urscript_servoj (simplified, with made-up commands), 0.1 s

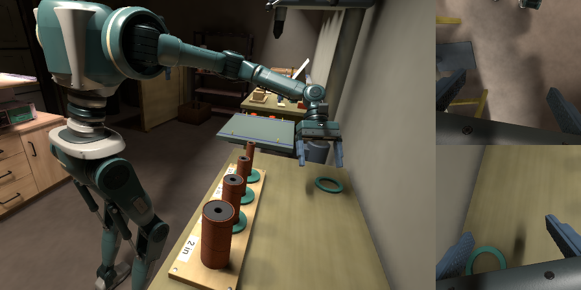R joints 81 14 102 71 55 58 72, 270 -698 104, -52 -41 -75, -61 79 0, 97. L joints 97 27 -82 120 -80 96 -86, 334 54 241, 0 0 -100, 0 100 0, 110. Torso joints 463. Base. Camera -367 -781 408, 74 52 -43, 59 -80 6
right: servoj([1.4063, 0.2424, 1.7852, 1.2403, 0.9683, 1.0191, 1.2531])
right: rq_move(30)
left: servoj([1.6852, 0.4740, -1.4378, 2.0889, -1.3897, 1.6797, -1.5089])
left: rq_move(0)
set_torso([0.463])
set_base([0.000, 0.000, 0.0000])

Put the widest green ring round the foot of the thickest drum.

right: servoj([1.4145, 0.2320, 1.8237, 1.2228, 0.9592, 0.9062, 1.1614])
right: rq_move(23)
left: servoj([1.6840, 0.4739, -1.4389, 2.0899, -1.3914, 1.6787, -1.5082])
set_base([0.000, 0.000, -0.0002])
